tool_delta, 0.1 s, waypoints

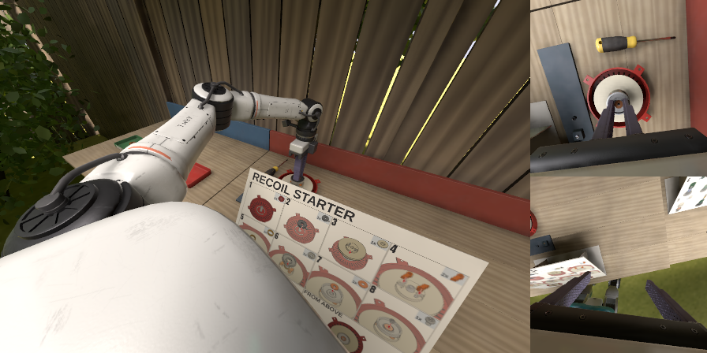R 363 155 7, 0 100 0, 59 0 -81, 128. L 132 445 551, -2 100 -1, 58 2 82, 19. Base. Head 54 39. Camera 519, 0 63 77, 100 0 0

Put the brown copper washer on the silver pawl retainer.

R499500499 L500500500500500500496 B500500500
